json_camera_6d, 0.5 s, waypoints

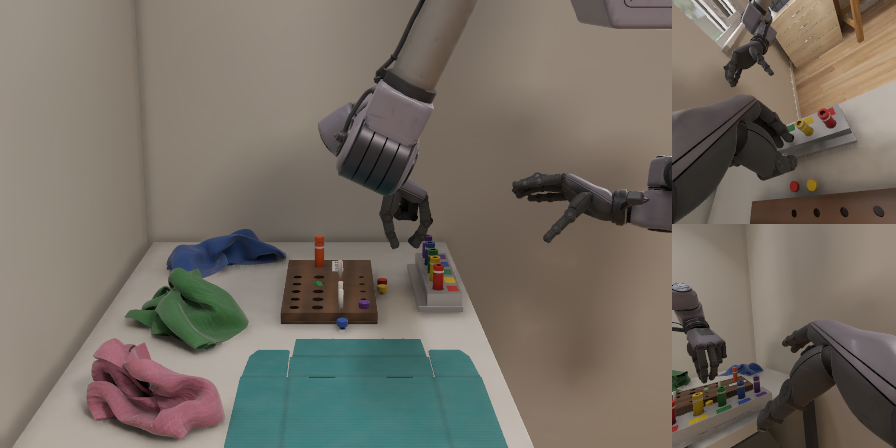R 360 -23 1667, -89 44 5, -36 -78 52, 96, tips 15 -12 123, 26 105 124, 5 106 125, -16 106 122, -40 102 103. L 119 28 1590, 1 95 30, -96 9 -28, 20, tips 15 -29 124, 22 -65 126, 5 -65 125, -11 -40 66, -27 -38 59. Base. Camera 533, 0 -97 -25
{"right": {"position": [0.360, -0.023, 1.667], "rotation": [-0.271, -0.445, -0.854, -0.355, -0.778, 0.518], "gripper": 0.096, "thumb": [0.015, -0.012, 0.123], "index": [0.026, 0.105, 0.124], "middle": [0.005, 0.106, 0.125], "ring": [-0.016, 0.106, 0.122], "little": [-0.040, 0.102, 0.103]}, "left": {"position": [0.119, 0.028, 1.590], "rotation": [0.291, 0.284, -0.913, -0.957, 0.092, -0.277], "gripper": 0.020, "thumb": [0.015, -0.029, 0.124], "index": [0.022, -0.065, 0.126], "middle": [0.005, -0.065, 0.125], "ring": [-0.011, -0.040, 0.066], "little": [-0.027, -0.038, 0.059]}, "base": [0.000, 0.000, 0.000]}

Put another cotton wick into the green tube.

{"right": {"position": [0.360, -0.023, 1.667], "rotation": [-0.270, -0.445, -0.854, -0.356, -0.778, 0.518], "gripper": 0.096, "thumb": [0.015, -0.012, 0.123], "index": [0.026, 0.105, 0.124], "middle": [0.005, 0.106, 0.125], "ring": [-0.016, 0.106, 0.122], "little": [-0.040, 0.102, 0.103]}, "left": {"position": [0.001, 0.028, 1.637], "rotation": [0.349, 0.239, -0.906, -0.937, 0.086, -0.338], "gripper": 0.020, "thumb": [0.015, -0.029, 0.124], "index": [0.022, -0.065, 0.126], "middle": [0.005, -0.065, 0.125], "ring": [-0.011, -0.040, 0.066], "little": [-0.027, -0.038, 0.059]}, "base": [0.000, 0.000, 0.000]}
